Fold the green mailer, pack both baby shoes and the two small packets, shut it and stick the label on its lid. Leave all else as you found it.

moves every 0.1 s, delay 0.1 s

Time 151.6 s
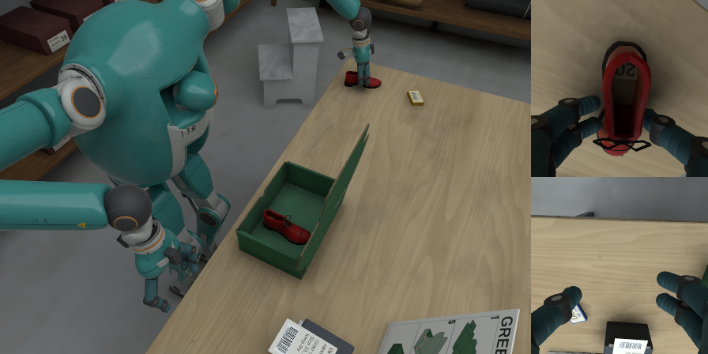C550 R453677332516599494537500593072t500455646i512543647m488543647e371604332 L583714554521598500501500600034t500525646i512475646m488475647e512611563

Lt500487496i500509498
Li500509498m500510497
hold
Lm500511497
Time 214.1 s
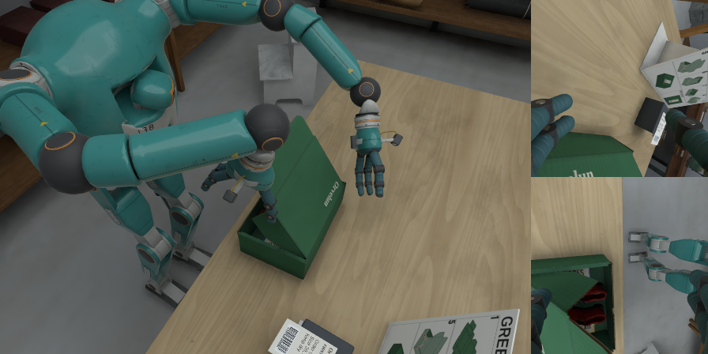C550 R484655372471594516416467542126t500425645i512574646m488574646e430607354 L556683392505566425505425434088t500553646i512448647m488448647e501618480

R525503544e527502531 L473514465
R525506543e527504533 L474521471
R525503544 L479516483
R524503542 L482512494
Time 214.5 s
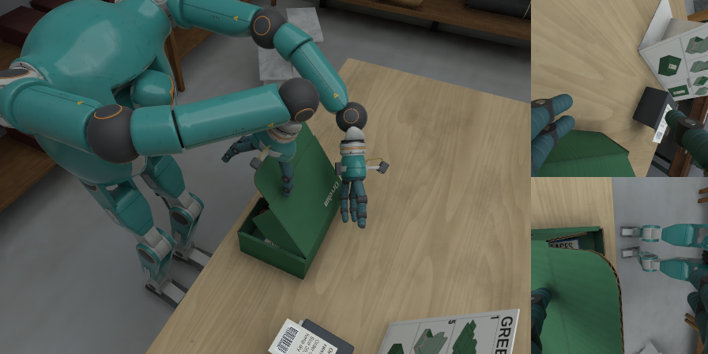C550 R494657392469594515416466543126t500425645i512574646m488574646e441609370 L546690377504567426504426433088t500553646i512448647m488448647e497622471

R515503527 L489506500
R506501510 L496501500500501500500
hold
R499500499500500500500
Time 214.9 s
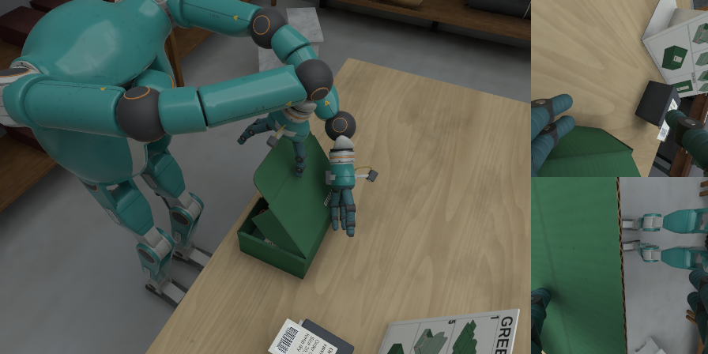C550 R499657402470594515416466543126t500425645i512574646m488574646e444610377 L542692376504567426503425433088t500553646i512448647m488448647e497621472

hold
R500500500 L500500501
hold
R497505501
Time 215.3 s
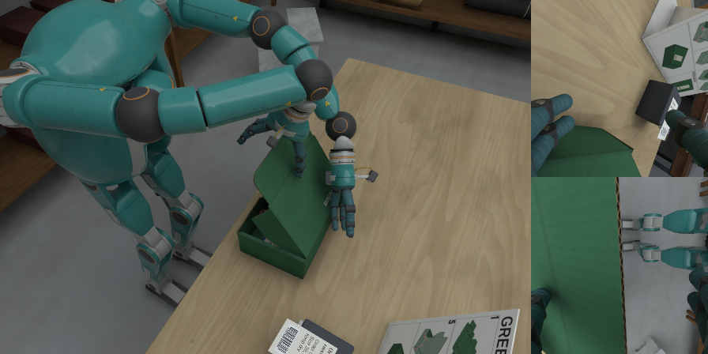C550 R499657402469594515416466543126t500425645i512574646m488574646e444610377 L542692376504567426503426433088t500553646i512448647m488448647e497621472

R490515505
R486523508 L499501500
R488526507e493509485 L498501500
R494528504 L498500500m500499499
